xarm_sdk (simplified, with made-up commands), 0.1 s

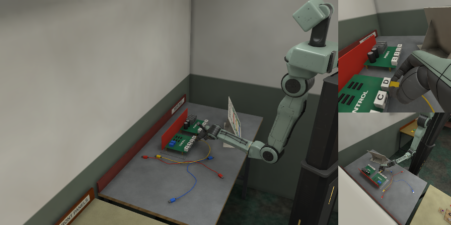R 670 1 56, 61 21 -77, 33 -94 0, 3, tips 17 44 147, 21 77 151, 8 54 75, -13 51 67. Base. Camera -555 1322 1221, 66 -58 -48, -66 -75 -1
arm.set_servo_cartesian([670.4, 1.3, 55.7, 179.7, -39.8, 19.3])
arm.set_gripper_position(20)
arm.move_thumb(17.1, 43.7, 146.5)
arm.move_index(20.6, 76.9, 151.4)
arm.move_middle(8.2, 54.0, 75.4)
arm.move_ring(-13.5, 51.4, 67.0)
base.move(0.0, 0.0, 0.0)

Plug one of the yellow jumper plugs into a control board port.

arm.set_servo_cartesian([670.6, 1.6, 54.5, 179.8, -39.8, 19.5])
arm.set_gripper_position(56)
arm.move_thumb(17.6, 38.1, 147.0)
arm.move_index(19.6, 80.4, 150.9)
arm.move_middle(8.0, 53.2, 76.1)
arm.move_ring(-13.5, 50.9, 68.9)
